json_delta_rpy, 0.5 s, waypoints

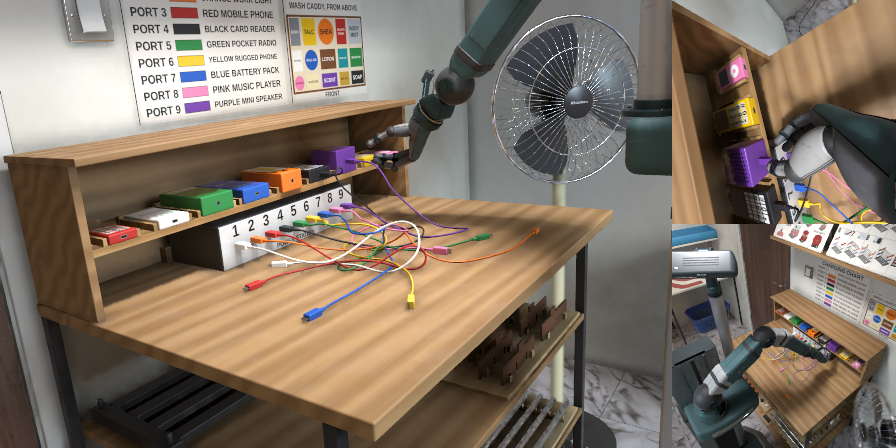R 89 749 937, -31 93 -19, 48 -1 -88, 24, tips 15 27 124, 24 67 125, 6 66 125. Base. Camera -987 6 1117, 75 61 -25, 61 -79 -8

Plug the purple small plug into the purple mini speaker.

{"arm": {"position": {"x": -14.9, "y": 32.3, "z": -16.0}, "thumb": {"thumb_x": 0.2, "thumb_y": -0.3, "thumb_z": 0.0}, "index": {"index_x": 0.0, "index_y": 0.1, "index_z": 0.0}, "middle": {"middle_x": 0.0, "middle_y": 0.6, "middle_z": 0.0}}, "base": {"forward": -0.1, "left": 0.0, "turn_left": 0.1}}
